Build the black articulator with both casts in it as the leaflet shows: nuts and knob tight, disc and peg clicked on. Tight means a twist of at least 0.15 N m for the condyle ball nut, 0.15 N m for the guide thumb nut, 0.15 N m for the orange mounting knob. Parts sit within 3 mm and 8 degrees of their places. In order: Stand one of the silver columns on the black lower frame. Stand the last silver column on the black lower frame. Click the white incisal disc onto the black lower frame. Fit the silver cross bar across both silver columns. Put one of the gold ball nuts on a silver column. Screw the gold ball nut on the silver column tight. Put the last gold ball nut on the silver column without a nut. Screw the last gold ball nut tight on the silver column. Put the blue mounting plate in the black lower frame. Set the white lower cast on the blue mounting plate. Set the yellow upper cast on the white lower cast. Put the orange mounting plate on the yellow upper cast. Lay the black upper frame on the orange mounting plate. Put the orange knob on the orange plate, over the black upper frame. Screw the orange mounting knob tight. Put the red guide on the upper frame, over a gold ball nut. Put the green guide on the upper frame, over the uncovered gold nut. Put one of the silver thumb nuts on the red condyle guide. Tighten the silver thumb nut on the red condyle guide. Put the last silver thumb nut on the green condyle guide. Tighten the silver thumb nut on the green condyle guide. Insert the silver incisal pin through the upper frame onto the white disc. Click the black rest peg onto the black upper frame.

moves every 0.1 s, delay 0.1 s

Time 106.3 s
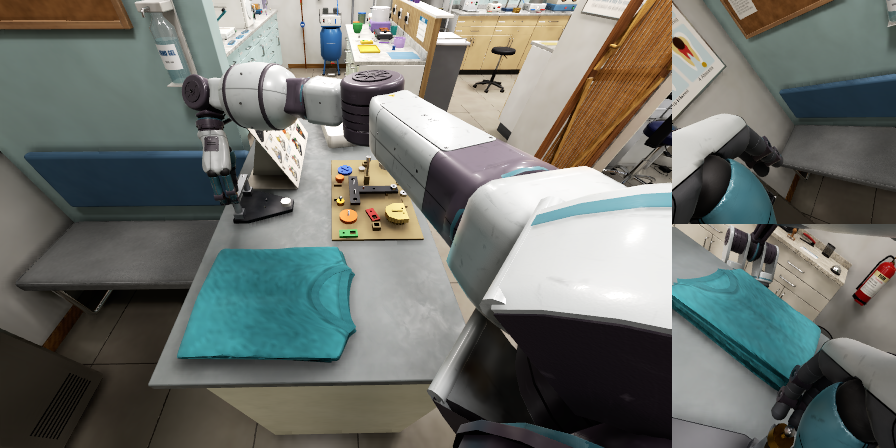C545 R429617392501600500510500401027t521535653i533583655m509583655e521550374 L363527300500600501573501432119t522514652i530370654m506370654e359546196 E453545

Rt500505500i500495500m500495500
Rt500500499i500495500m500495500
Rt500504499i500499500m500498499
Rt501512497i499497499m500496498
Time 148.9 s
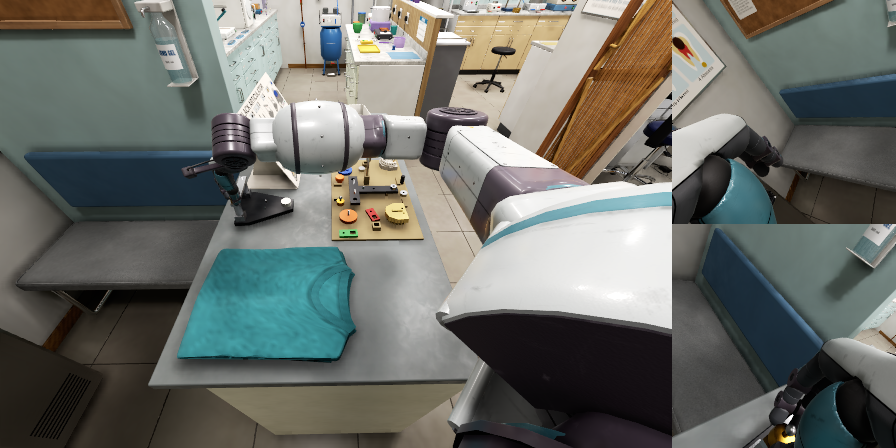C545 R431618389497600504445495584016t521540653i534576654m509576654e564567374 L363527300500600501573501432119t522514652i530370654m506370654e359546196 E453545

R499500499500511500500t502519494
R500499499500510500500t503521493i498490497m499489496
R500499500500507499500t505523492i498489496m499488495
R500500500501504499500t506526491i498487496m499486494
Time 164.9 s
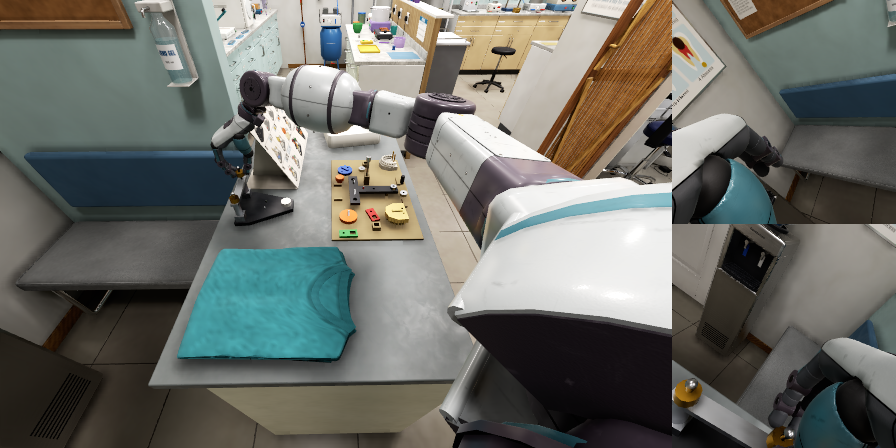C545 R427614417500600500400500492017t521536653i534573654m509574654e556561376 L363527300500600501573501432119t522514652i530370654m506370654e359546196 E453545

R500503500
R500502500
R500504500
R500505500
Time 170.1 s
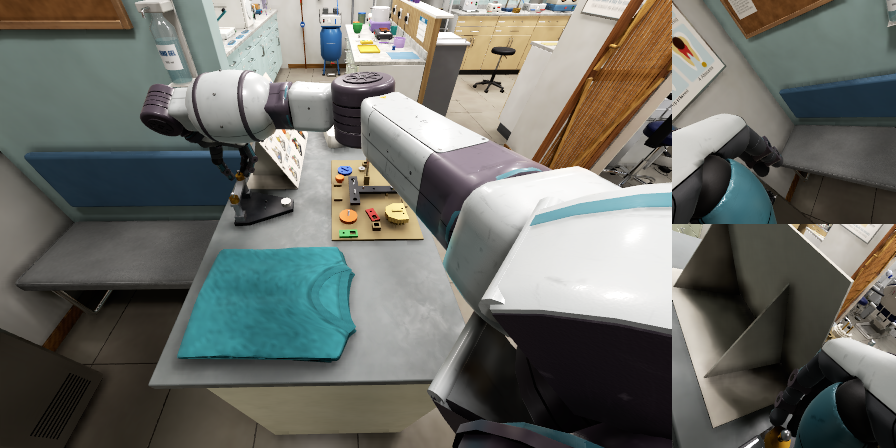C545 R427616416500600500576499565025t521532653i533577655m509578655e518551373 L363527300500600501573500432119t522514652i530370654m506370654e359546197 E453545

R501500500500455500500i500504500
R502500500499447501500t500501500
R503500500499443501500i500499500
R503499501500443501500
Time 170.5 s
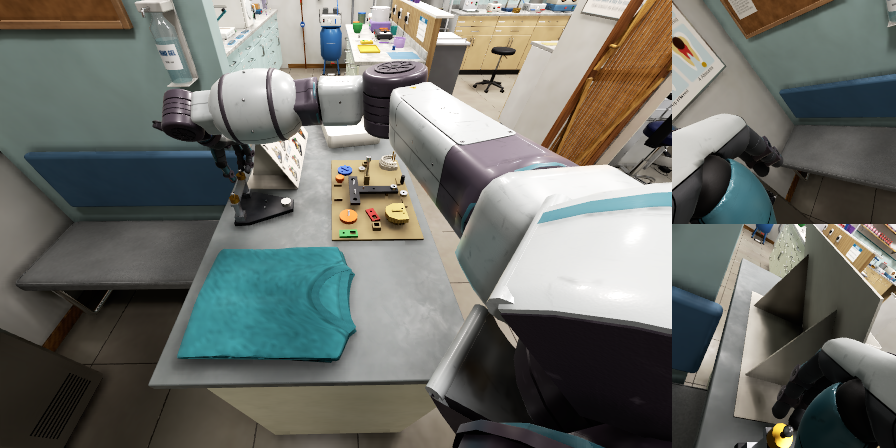C545 R427616416501600500527500596035t521530653i533586655m509585655e534547377 L363527300500600501573500432119t522514652i530370654m506370654e359546196 E453545

R502500501500445501500e555499501
R501500501499448502500
R500499501499453502500
R501500501499458502500e526500499
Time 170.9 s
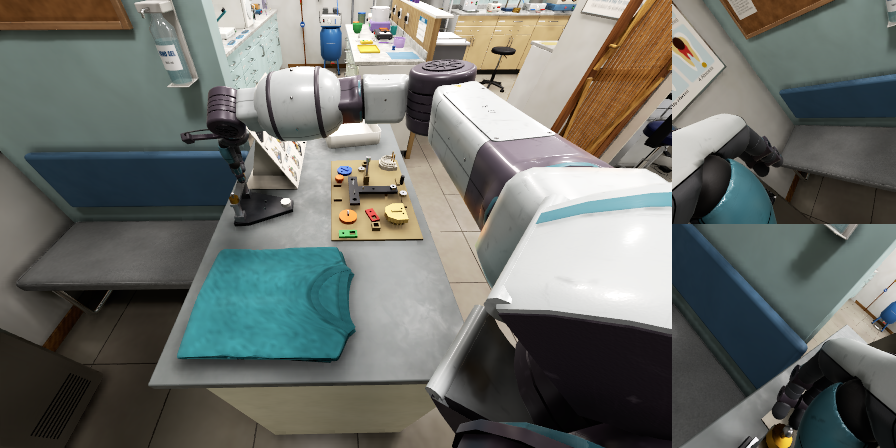C545 R428616416502600500452501588034t521531653i533585655m509585655e554547378 L362527300500600501573501432119t522514652i530370654m506370654e359546196 E453545

R501500501499461502500
R501500502499463501500
R501499502499465501500
R500499502499467501500
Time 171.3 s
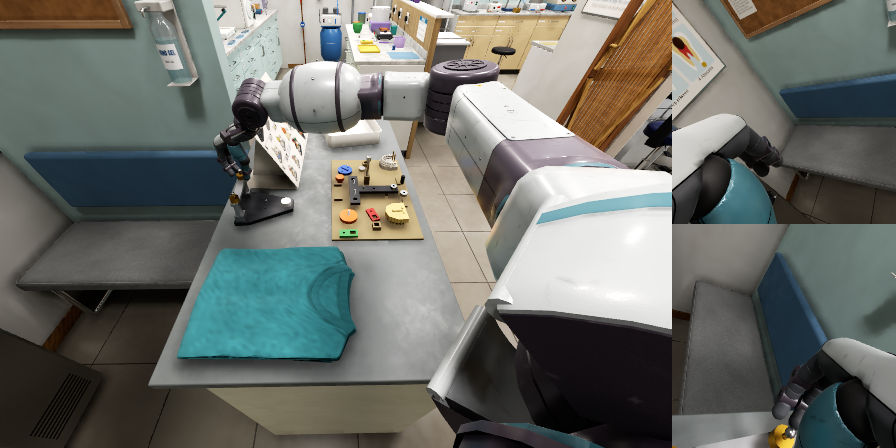C545 R428616416501600501413501549034t521531653i533585655m509585655e562547377 L363527300500600501573501432119t522514652i530370654m506370654e359546196 E453545

R500500502499468501500
R500501502499469500500e487509500
R500500501499474500500
R499500500499484501500
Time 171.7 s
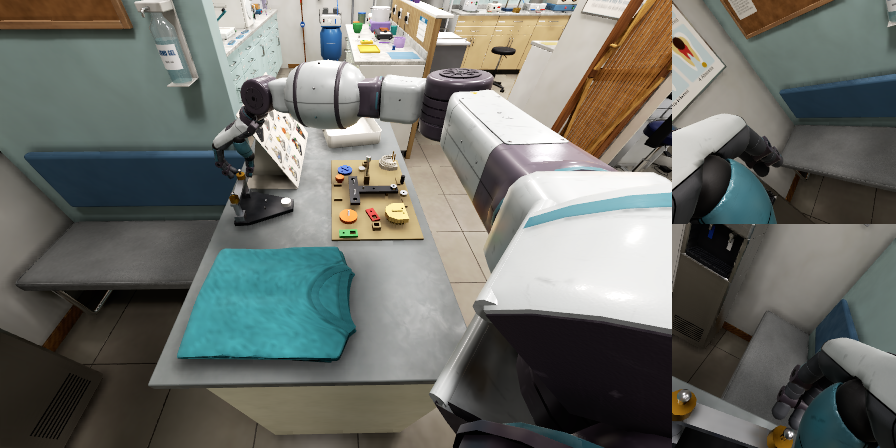C545 R428616416500600501400500506034t521531653i533585655m509585655e560551377 L363527300500600501573501432119t522514652i530370654m506370654e359546196 E453545

hold
hold
hold
hold
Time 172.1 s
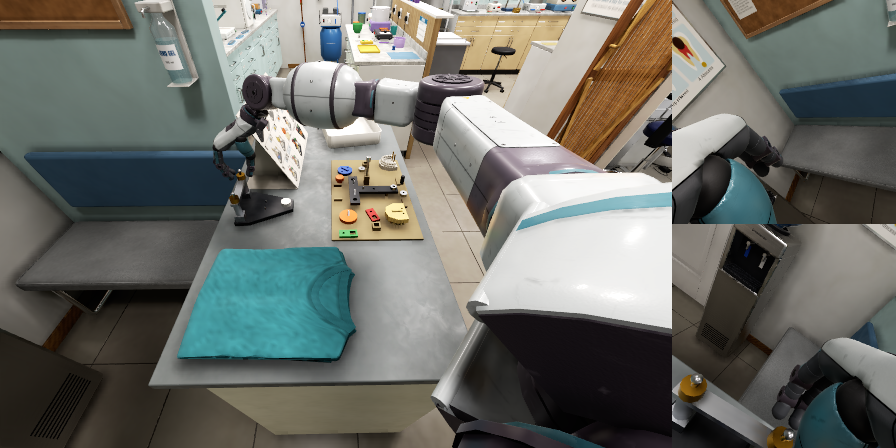C545 R428616416499600500400499491034t521531653i533585655m509585655e557553377 L363527300500600501573501432119t522514652i530370654m506370654e359546196 E453545

hold
hold
R501501501500500499500
hold
hold
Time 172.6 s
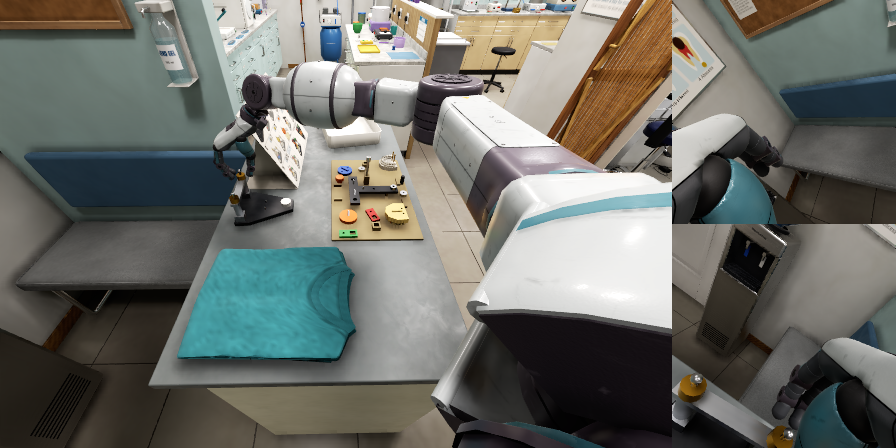C545 R428616417500600500400500492034t521531653i533585655m509585655e557553377 L363527300500600501573501432119t522514652i530370654m506370654e359546196 E453545

hold
R499501500
R499503501t500502500i500498500m500498500
Rt500505500i500495500m500495500
Rt500505500i500495500m500495500
Rt500505500i500494500m500494500
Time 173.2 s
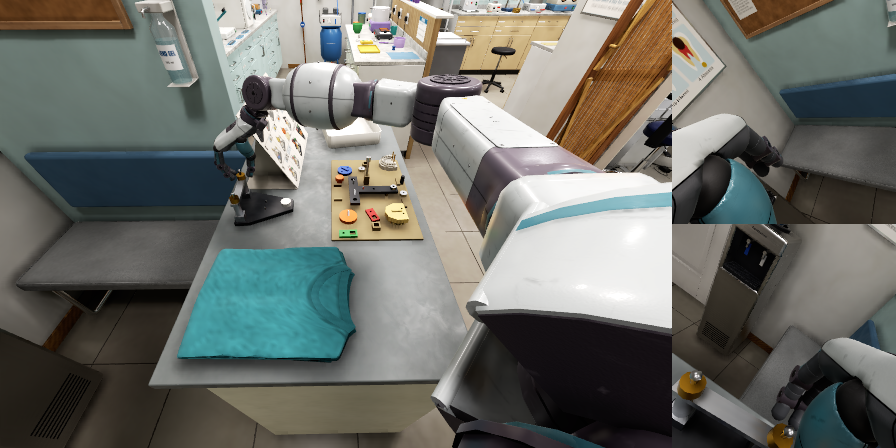C545 R428617417500600500400500492030t521533653i533583655m509583655e557553377 L363527300500600501573501432119t522514652i530370654m506370654e359546196 E453545

Rt500504500i500494500m500494500
Rt500504500i500494500m500494500
Rt500501500i500499500m500499500
Rt501508498i500497499m500497498
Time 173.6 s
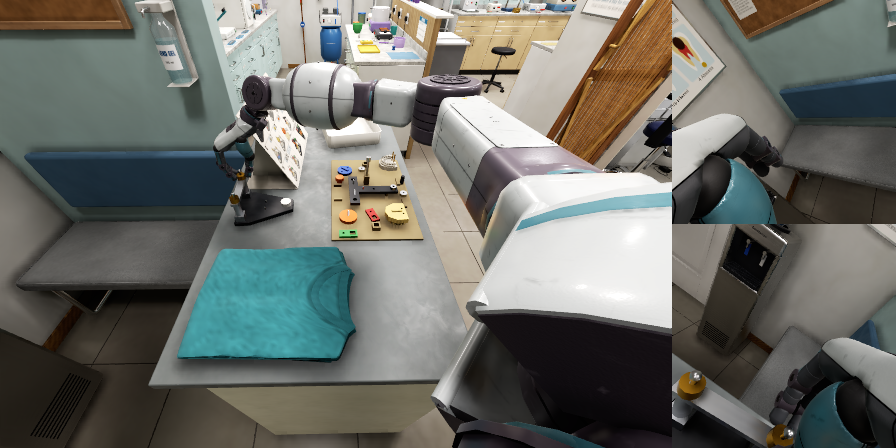C545 R428617417500600500400500492019t521537654i534576655m509576655e557553377 L363527300500600501573501432119t522514652i530370654m506370654e359546196 E453545

Rt501515496i499494498m500494497
Rt502519494i499491497m499492496
R500500500499502500500
R500500500499511500500t502518494i498489496m499490496
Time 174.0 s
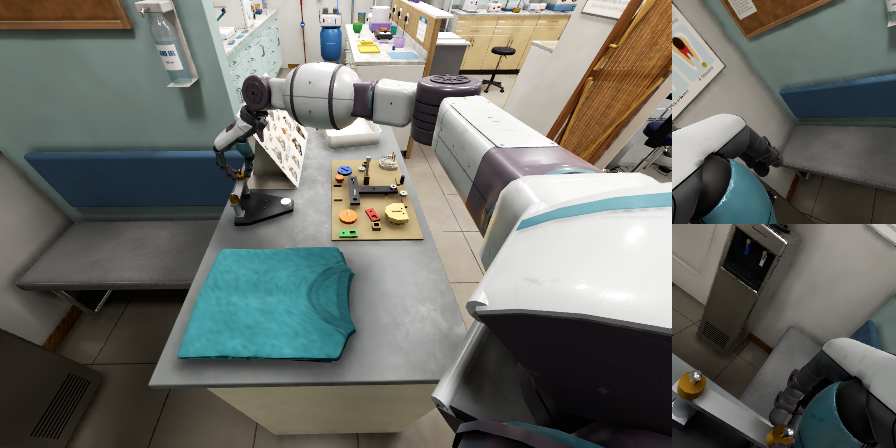C545 R428617417500600500400500492017t522539653i534576655m509576654e557553377 L363527300500600501573501432119t522514652i530370654m506370654e359546196 E453545

R500499500500521500500
R501499499501528500500e515486500
R501499499501531501500
R500499499501533501500
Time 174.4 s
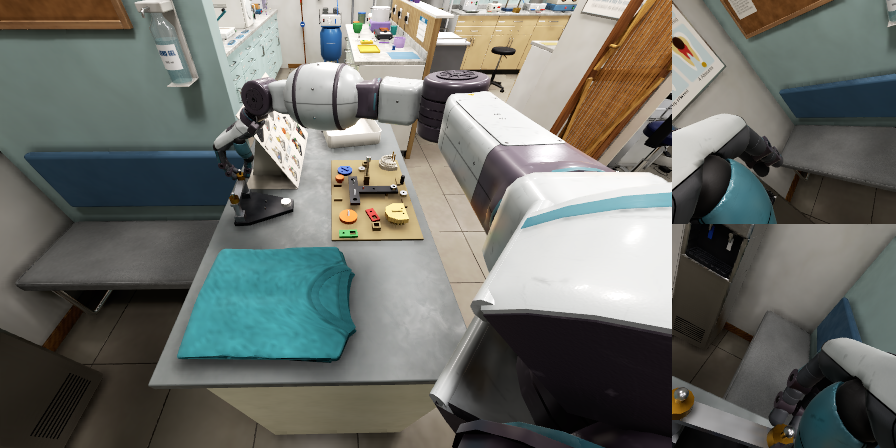C546 R428617417501600499401501516016t521539653i534575655m508575654e560550377 L363527300500600501573500432119t522514652i530370654m506370654e359546196 E453545

R499499500500534500500
R499499500500535500500
R499499500501536500500
R500499499501540500500
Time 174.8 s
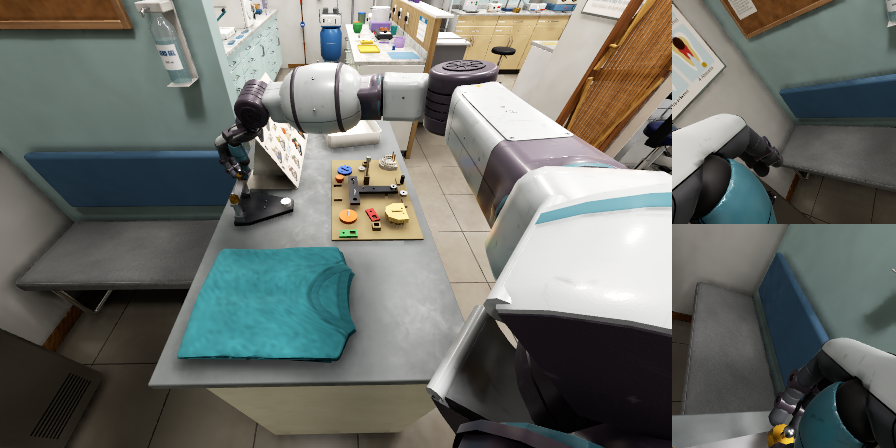C545 R428617416500600498419501559016t521539653i534575654m508575654e562547377 L363527300500600501573501432119t522514652i530370654m506370654e359546196 E453545

R499499499501545500500
R498499499501549499500e463501501
R498499500501552499500
R498499500501553498500e446501498
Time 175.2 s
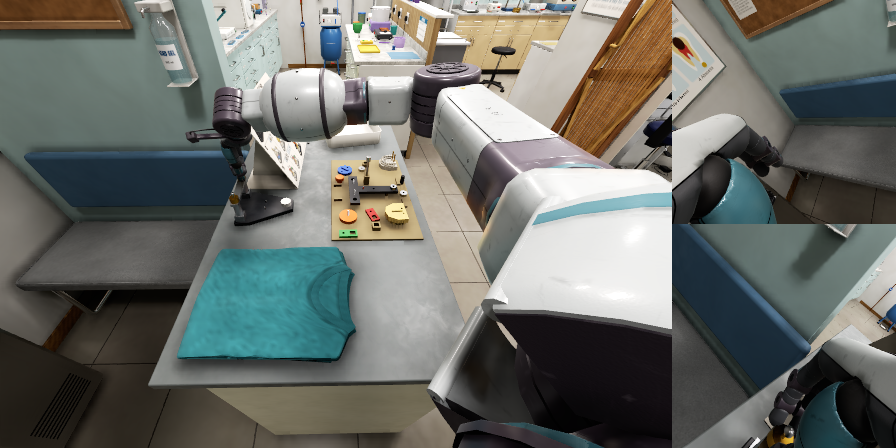C545 R428617416499600499467501595016t521539653i534575654m508575654e553548377 L363527300500600501573501432119t522514652i530370654m506370654e359546196 E453545

R499500499500554498500
R498499499500554498500e440505492
R499499500500554498500
R499499499500547498500e446501489
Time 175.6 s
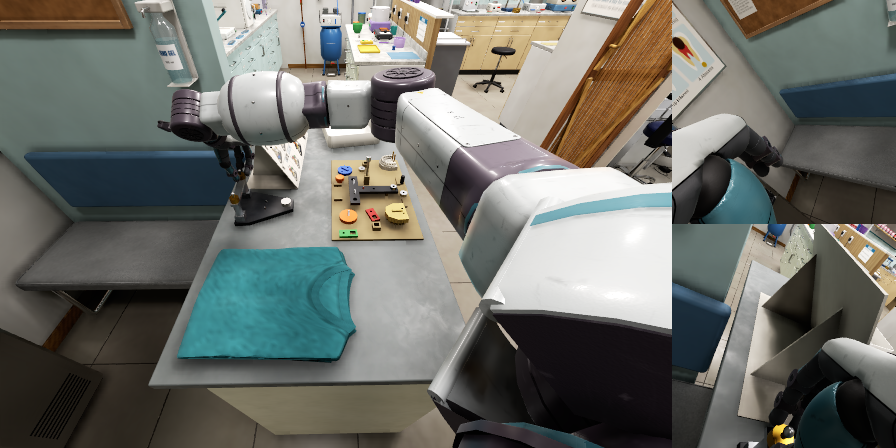C545 R428617417498600499540502592016t521539653i534575654m508575654e532550376 L363527300500600501573500432119t522514652i530370654m506370654e359546196 E453545

R499500499500537498500e457491490
R499499500500523498500
Re485493496
Ri498490497m500492497
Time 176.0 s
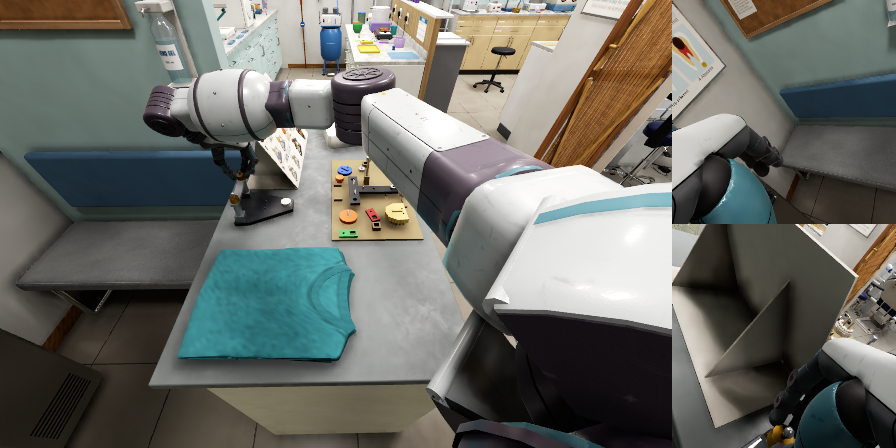C546 R427617417499600500581501559016t521539653i534575654m508575654e516549372 L363527300500600501573501432119t522514652i530370654m506370654e359546196 E453545

R500499499500500499500
hold
hold
R500499500
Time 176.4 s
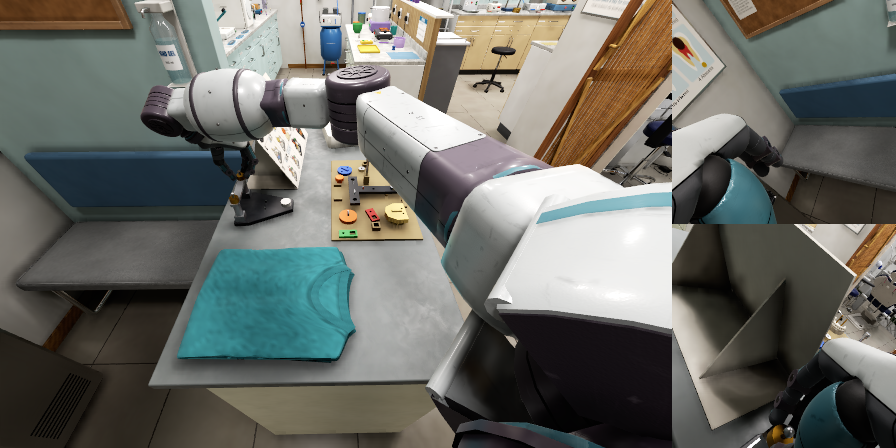C546 R427617416500600500582500557016t521539653i534575655m509575654e514548372 L362527300500600501573501432119t522514652i530370654m506370654e359546196 E453545

Rt501513497i499493498m500494498
Rt500504499i500498499m500498499e500496500
Rt500499500i500501500m500501500
hold
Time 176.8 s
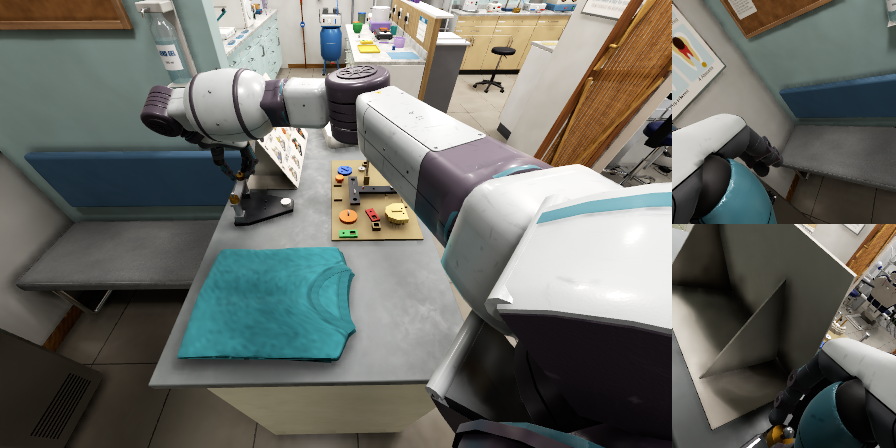C545 R427617417500600500582500557017t521538653i534575655m509576655e514548372 L363527300500600501573501432119t522514652i530370654m506370654e359546196 E453545

R500500500i500501500m500501500
Rt500499500i500501500
Rt500497500i500503500m500503500
Rt500493500i499509500m500508500
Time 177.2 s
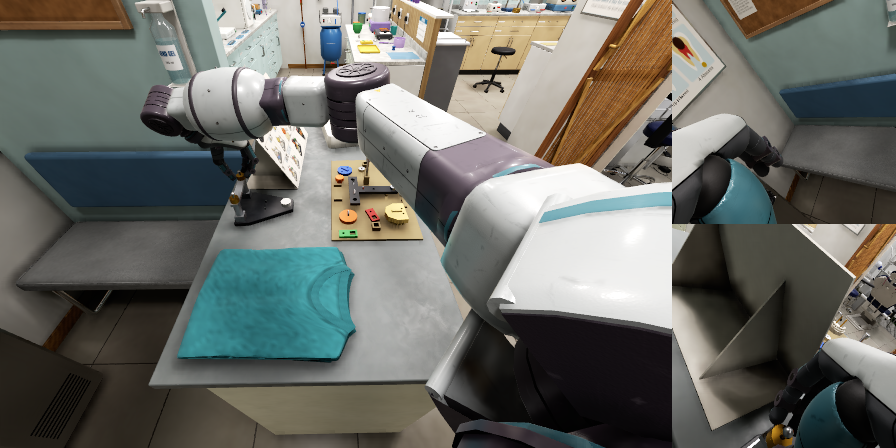C545 R427617417500600500582500557020t521537653i534578655m509578655e514548372 L362528300500600501573501432119t522514652i530370654m506370654e359546196 E453545

Ri499507500
Rt501497500m500504500
hold
hold
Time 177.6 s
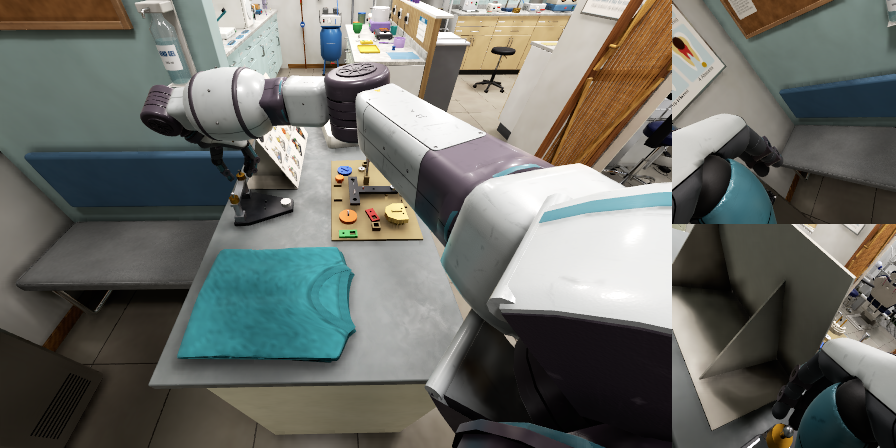C545 R427617417500600500582500557034t521531653i533585655m509585655e514548372 L362528300500600501573501432119t522514652i530370654m506370654e359546196 E453545

Re500496500
R500499500
R499497500e498491500
R499496500
R499496500500499500500
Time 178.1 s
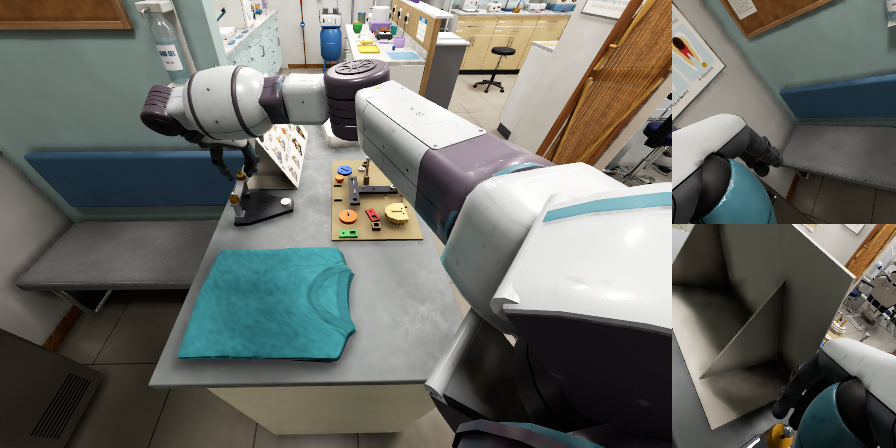C545 R427617417500600500582500557034t522531653i533585655m509585655e514546372 L362527300500600501573501432119t522514652i530370654m506370654e359546196 E453545

R500499499500492500500
R501500500500483500500
R501500500500473500500
R501499500500465500500e535489509
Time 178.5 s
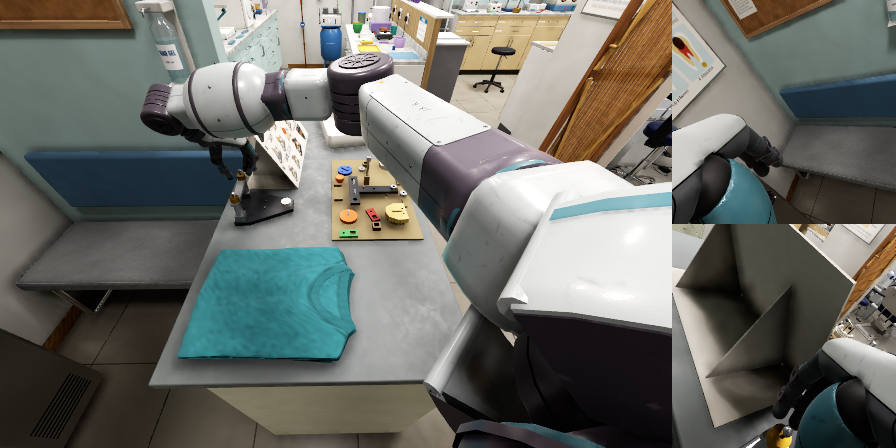C545 R427616416500600500575500566034t522531653i533585655m509585655e517544373 L363527300500600501573500432119t522514652i530370654m506370654e359546196 E453545

R501500500500455500500
R501500500499447500500
R502499500499443501500i500499500
R502498500499443502500
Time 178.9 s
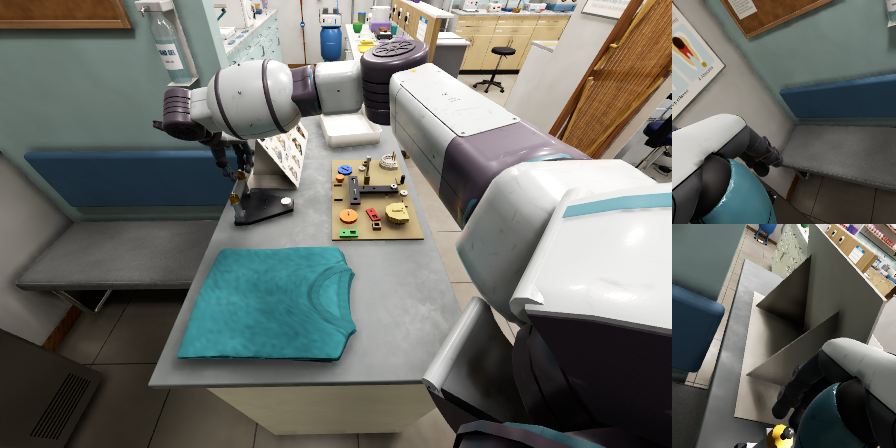C545 R428615416502600500525500597034t522531653i533585655m509585655e533540376 L363527300500600501573501432119t522514652i530370654m506370654e359546197 E453545

R502500500499445502500e555502502
R501500501499448502500
R501500501499454502500
R501500501499460502500e527501498
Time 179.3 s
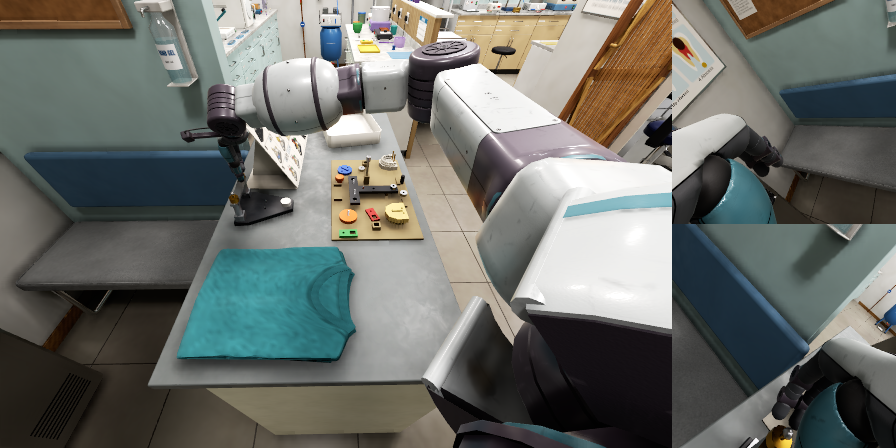C545 R428615416502600500451501587034t522531653i533584655m509585655e553541378 L363527300500600501573501432119t522514652i530370654m506370654e359546196 E453545

R501500501499463502500
R501499502499465501500
R500501501499467501500
R499500502499468501500
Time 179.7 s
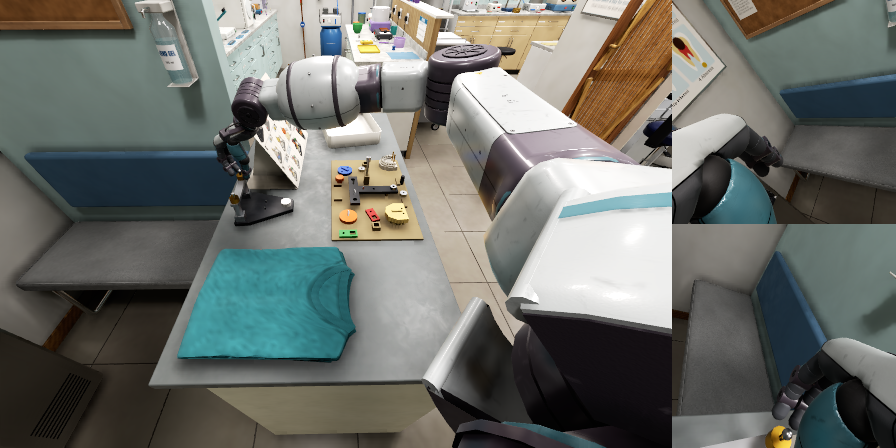C545 R428616416502600501413501550033t522531653i533584655m509585655e561542377 L363527300500600501573501432119t522514652i530370654m506370654e359546196 E453545

R500500502499468501500
R500500501498469501500e491511500
R500500500498472501500
R499499500499482500500
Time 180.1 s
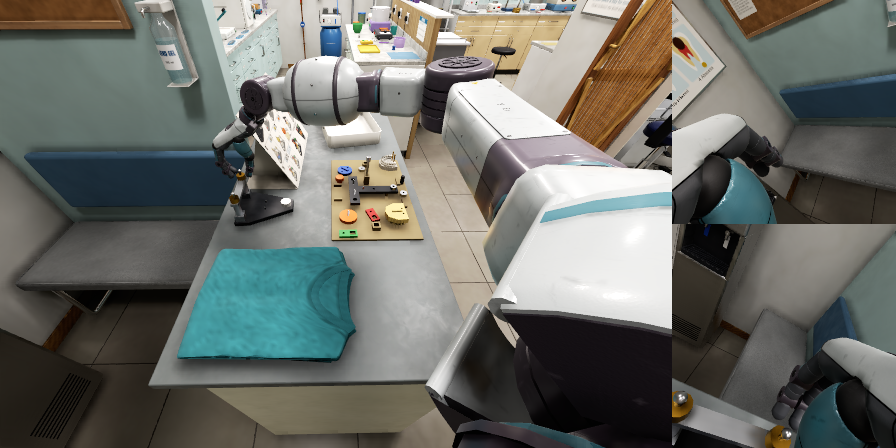C545 R428616417501600501400501508033t522531653i533584655m509585655e559546377 L363527300500600501573501432119t522514652i530370654m506370654e359546196 E453545

hold
hold
hold
R500502500
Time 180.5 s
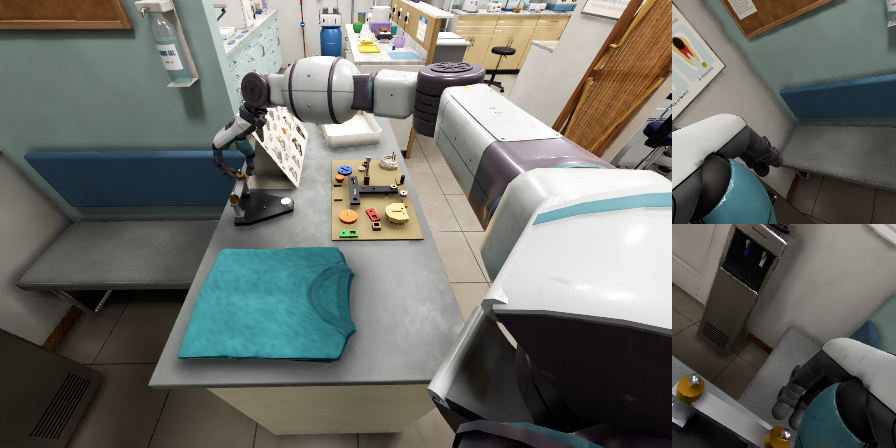C545 R428615417500600500400500492033t522531653i533584655m509585655e556548377 L363527300500600501573501432119t522514652i530370654m506370654e359546196 E453545

R500504501
R500505500
R501504500
hold
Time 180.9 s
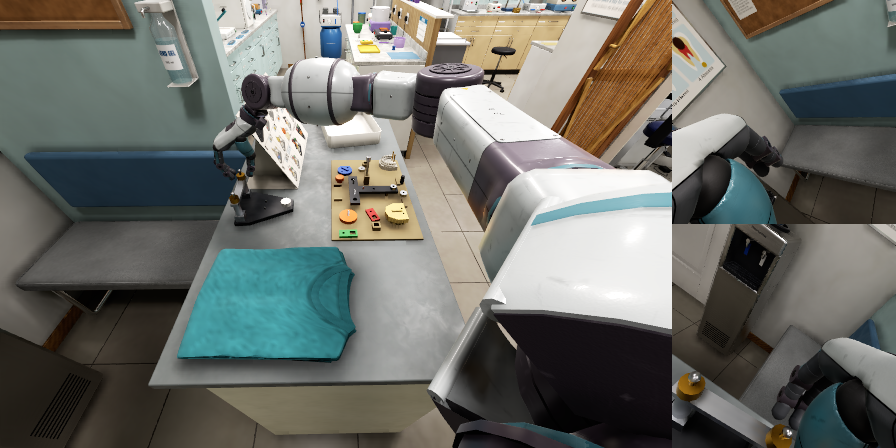C545 R428617417501600500400501492033t522531653i533584655m509585655e556549377 L363527300500600501573501432119t522514652i530370654m506370654e359546196 E453545

hold
Rt500501501i500497500m500498500
Rt500504501i500494500m500494500
Rt500505500i500494500
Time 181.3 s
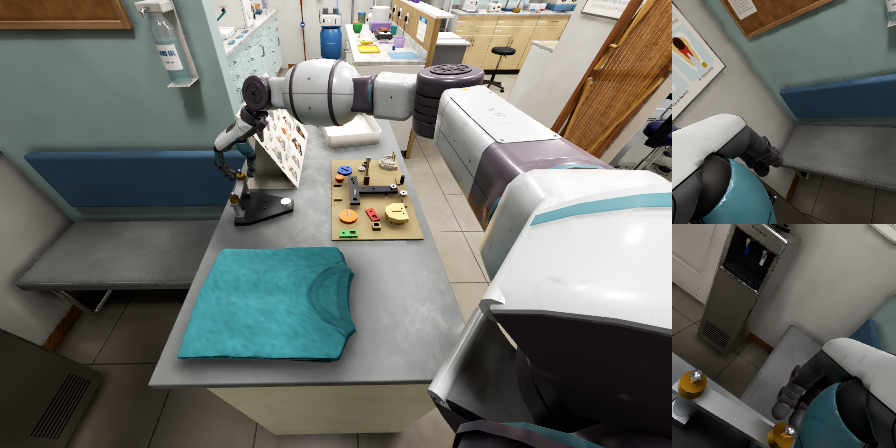C545 R428617417500600500400500492033t522531653i533584655m509584655e556549377 L363527300500600501573501432119t522514652i530370654m506370654e359546196 E453545

Rt500506500i500494500m500494500
Rt500506500i500494500m500494500
Rt500505500i500499500m500494500
Rt500502499i500498499m500499499
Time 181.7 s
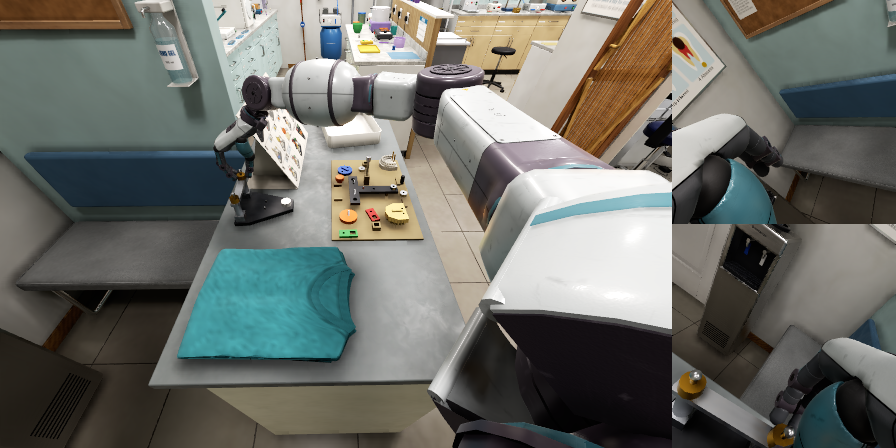C545 R428617417500600500400500492020t522537654i533577655m509577655e556549377 L363527300500600501573501432119t522514652i530370654m506370654e359546196 E453545

Rt500509497i499495498m500497498
Rt501515496i499491498m500494497
Ri499492498
R500500500500502500500t501514496m500493497
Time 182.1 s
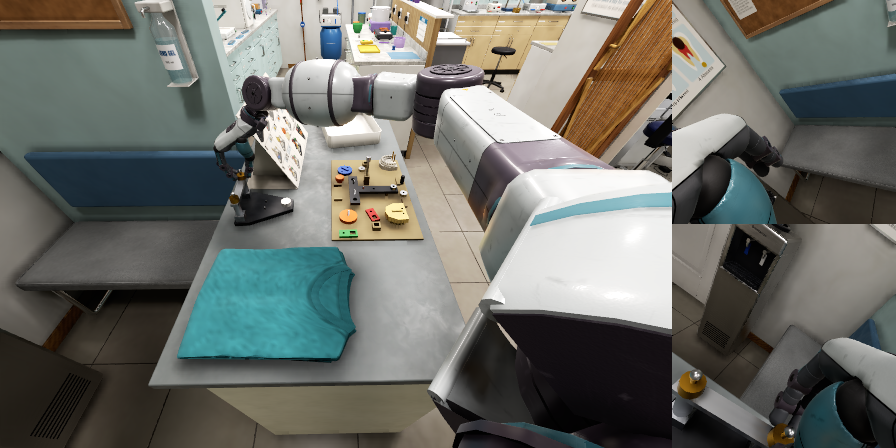C545 R428617417500600500400500492017t522539653i534576655m509576655e556549377 L363527300500600501573501432119t522514652i530370654m506370654e359546196 E453545

R500500500500511501500i499492497
R500500500500520500500t501514496
R500499500500527500500t502515495i498492497e511484500
R500499499500530500500t503517495i498491498m499492497
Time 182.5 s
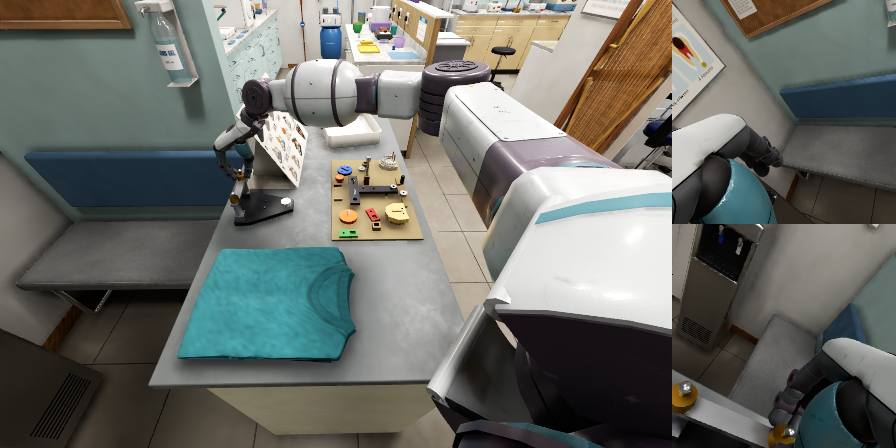C545 R428617417501600499401501510016t521539653i534575655m509576654e559547377 L363527300500600501573501432119t522514652i530370654m506370654e359546196 E453545

R500499499500531501500t503519494i498490497m499491496
R500499499501532500500
R500499500501533500500
R499499500501534500500
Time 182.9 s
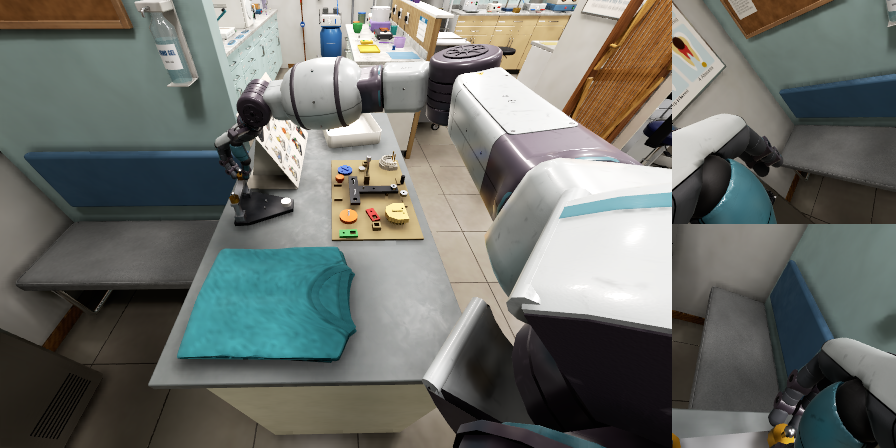C545 R428617416500600499415501552016t521539653i534575655m509576654e561542377 L363527300500600501573500432119t522514652i530370654m506370654e359546196 E453545

R499499500501537500500
R499499499501542499500
R499498499501546499500
R498498499501550499500e457499500
